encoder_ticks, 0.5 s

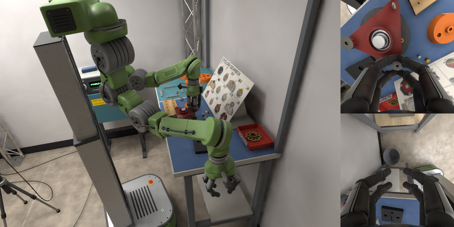R joints 64 -17 74 51 137 132 -97, 286 -576 131, 10 -2 -99, -97 24 -10, 25, tips 18 -20 146, 18 21 147, -18 21 147, -18 -20 147. L joints -35 3 44 64 122 145 18, 456 -64 118, 0 0 -100, 75 66 0, 0, tips 19 4 145, 18 -4 146, -18 -3 145, -18 4 146. Torso joints 780. Base. Camera 9 -951 759, 27 79 -56, 92 -38 -11
2779,1857,2885,2629,3604,3547,943,25,18,-20,146,18,21,147,-18,21,147,-18,-20,147,1653,2087,2551,2775,3436,3702,2253,0,19,4,145,18,-4,146,-18,-3,145,-18,4,146,780,0,0,2048

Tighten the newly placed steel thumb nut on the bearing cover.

2779,1857,2885,2630,3604,3546,943,25,18,-20,146,18,21,147,-18,21,147,-18,-20,147,1654,2040,2672,2664,3493,3630,1568,0,18,-3,142,18,8,140,-18,8,140,-18,-8,140,780,0,0,2048
